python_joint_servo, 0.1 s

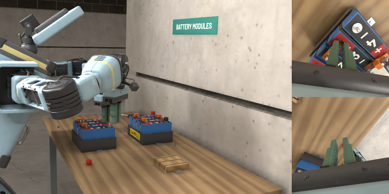R joints 116 81 -71 126 101 -105 93, 370 -385 197, 0 0 -100, -73 -68 0, 13. L joints 120 1 -91 90 -87 90 -152, 435 -76 121, 0 0 -100, -87 -50 0, 9. Torso joints 402. Base. Camera -38 -1511 495, 42 89 -17, 91 -42 3
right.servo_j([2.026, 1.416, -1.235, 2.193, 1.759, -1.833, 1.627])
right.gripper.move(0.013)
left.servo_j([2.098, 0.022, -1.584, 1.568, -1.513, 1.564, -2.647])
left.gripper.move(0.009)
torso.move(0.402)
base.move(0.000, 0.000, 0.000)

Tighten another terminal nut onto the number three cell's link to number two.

left.gripper.move(0.024)
